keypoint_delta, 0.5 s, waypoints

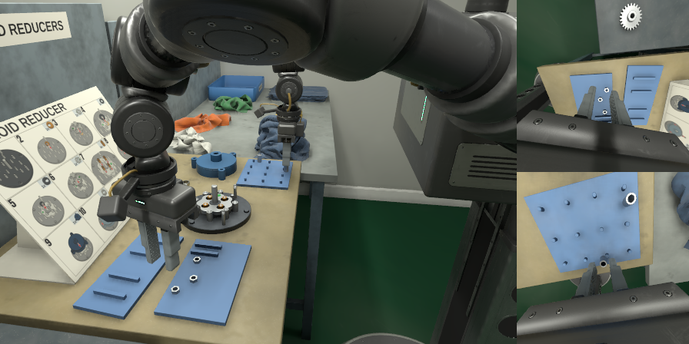R 81 409 943, -1 100 0, 14 0 99, 24. L -143 339 418, 0 100 0, -89 0 46, 26. Base. Camera 1306, 0 43 90, 100 0 0

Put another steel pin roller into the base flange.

R500506500 L500500500 B500500500
